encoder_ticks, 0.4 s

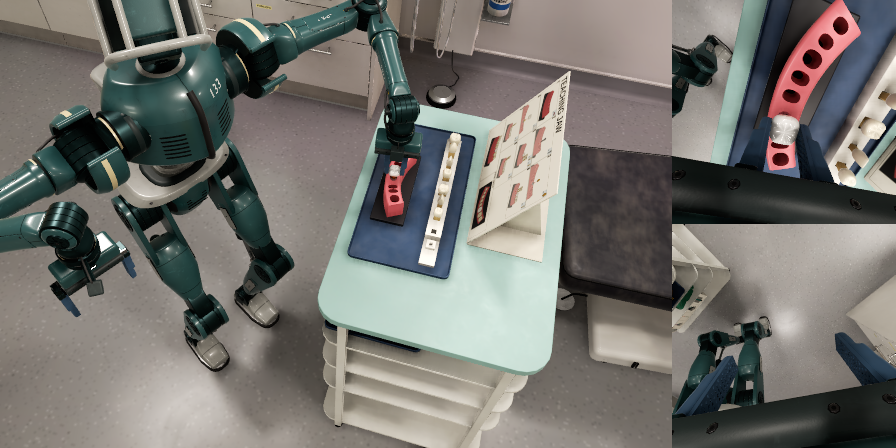R joints 153 86 -127 127 -70 109 -137, 297 -358 1113, 0 0 -100, 0 -100 0, 110. L joints 109 81 -122 114 -92 77 -20, 371 391 927, 0 0 -100, 80 60 0, 29. Torso joints 415. Base. Camera 1002 -447 2122, -41 41 -81, 69 72 1
3791,3026,608,3494,1248,3283,489,110,3289,2968,665,3347,998,2930,1816,29,415,0,0,2048

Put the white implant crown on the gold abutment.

3791,3024,607,3493,1248,3282,490,110,3267,2965,658,3342,984,2896,1813,0,415,0,0,2048
